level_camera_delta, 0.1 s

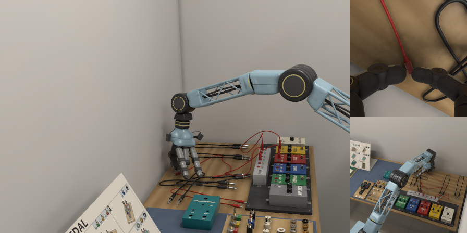R -23 702 1692, -13 98 -12, 44 -5 -90, 6, tips 0 -16 158, 30 125 157, 0 14 160, -30 125 157. Base. Camera 722, -1 27 96, 100 5 0

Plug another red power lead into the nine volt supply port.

R501506500500500500501t500500500i500500500m500500500r500500499 B500500500
